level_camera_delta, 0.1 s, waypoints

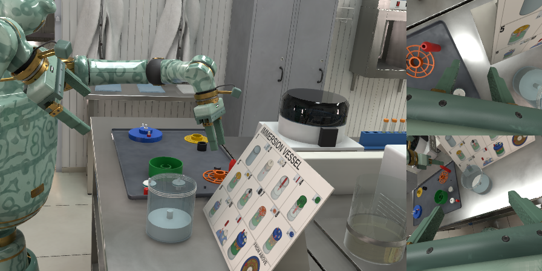R -219 281 957, 62 65 43, 20 40 -90, 110. L 81 458 1321, 31 94 -11, -38 1 -93, 48. Base. Camera 1522, 3 31 95, 100 -9 0

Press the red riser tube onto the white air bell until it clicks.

R499500500500500500500 L545513578492519485500 B500500500
